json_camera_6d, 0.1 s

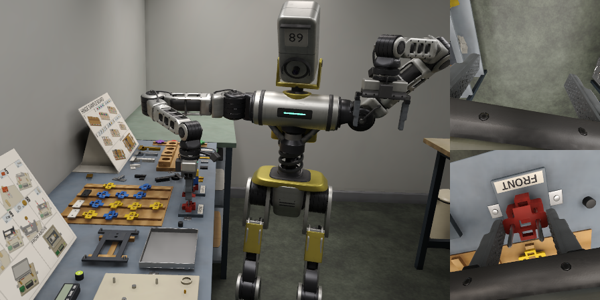R -117 140 1332, -4 96 29, 1 29 -96, 54. L 427 -74 1128, -4 96 29, 98 10 -19, 110. Base. Camera 595, 4 -96 -29
{"right": {"position": [-0.117, 0.140, 1.332], "rotation": [0.999, 0.036, 0.019, 0.008, 0.290, -0.957], "gripper": 0.054}, "left": {"position": [0.427, -0.074, 1.128], "rotation": [0.208, -0.278, 0.938, 0.977, 0.098, -0.188], "gripper": 0.110}, "base": [0.000, 0.000, 0.000]}

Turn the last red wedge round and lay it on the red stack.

{"right": {"position": [-0.118, 0.161, 1.339], "rotation": [0.999, 0.036, 0.019, 0.008, 0.291, -0.957], "gripper": 0.044}, "left": {"position": [0.427, -0.073, 1.129], "rotation": [0.208, -0.278, 0.938, 0.977, 0.098, -0.188], "gripper": 0.110}, "base": [0.000, 0.000, 0.000]}
